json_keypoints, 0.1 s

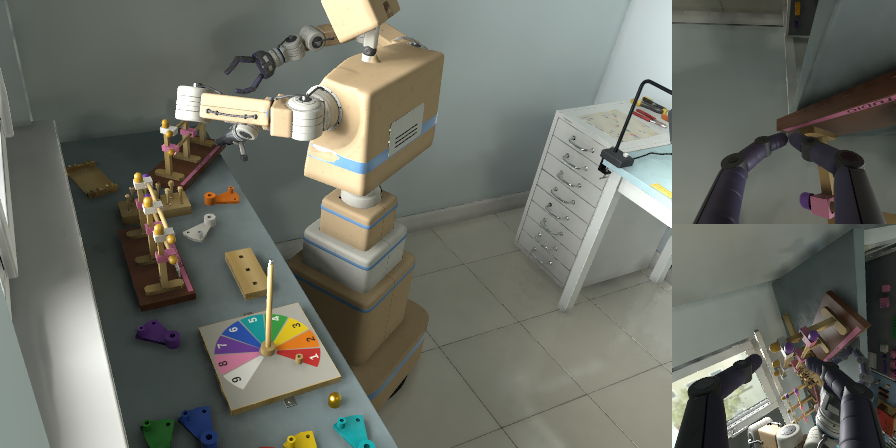R 534 -4 220, 39 84 -38, -47 -17 -87, 50, tips 0 -34 146, 0 33 147. L 477 88 47, 69 -33 -64, 44 90 0, 1, tips 0 14 143, 0 -3 143. Base. Camera -777 1424 1051, 42 -70 -58, -82 -57 9
{"right": {"points": [486.9, -104.8, 265.2, 550.1, 1.9, 250.1, 517.3, -10.0, 189.8], "thumb": [0.0, -33.7, 146.2], "index": [0.0, 32.6, 146.7]}, "left": {"points": [394.6, 127.9, 124.5, 482.0, 97.5, 47.3, 473.0, 78.9, 47.3], "thumb": [0.0, 13.8, 142.8], "index": [0.0, -3.4, 143.5]}, "base": [0.0, 0.0, 0.000]}

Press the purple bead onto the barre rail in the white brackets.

{"right": {"points": [486.9, -104.8, 265.4, 550.2, 2.0, 250.2, 517.2, -10.1, 189.6], "thumb": [0.0, -33.8, 146.2], "index": [0.0, 32.8, 146.3]}, "left": {"points": [394.6, 127.9, 124.5, 483.0, 99.6, 47.3, 472.0, 76.9, 47.2], "thumb": [0.0, 11.8, 141.7], "index": [0.0, -0.4, 141.6]}, "base": [-0.1, 0.0, 0.000]}
